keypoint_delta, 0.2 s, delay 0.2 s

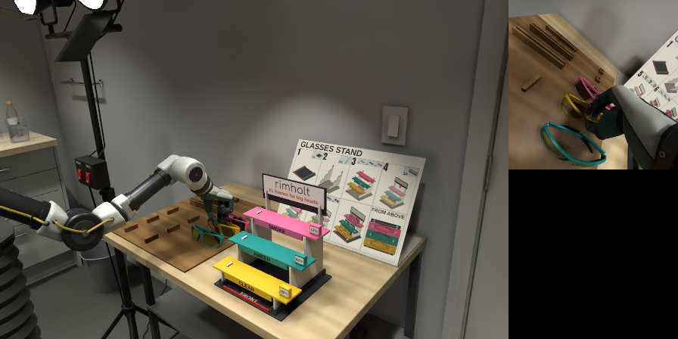R -142 523 1092, 0 100 0, 67 0 75, 9, tips 15 35 124, 24 58 126, 7 59 125, -10 40 66, -21 39 59. Base. Camera 582, -2 31 95, 100 5 0

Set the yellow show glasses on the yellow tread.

R500510499506501507494501494t500502500i500495500m500494500r500500500l500500500 B500500500
